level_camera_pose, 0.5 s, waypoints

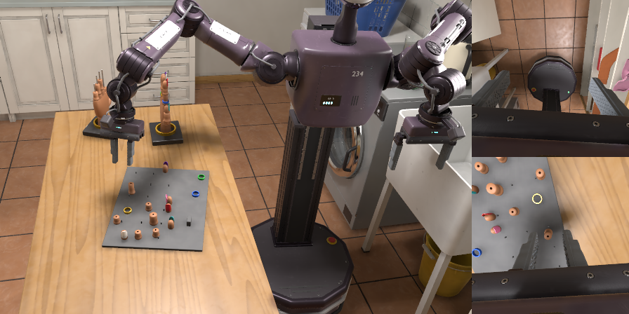R -277 801 1056, -4 98 -21, -98 0 18, 33. L 474 645 888, 0 100 0, -100 0 -9, 110. Base. Camera 1829, 3 59 81, 100 -6 0
R431700514496598479402500518033 L618661472500600500400500491110 B500500500

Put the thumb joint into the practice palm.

R456720488494595470402500518033
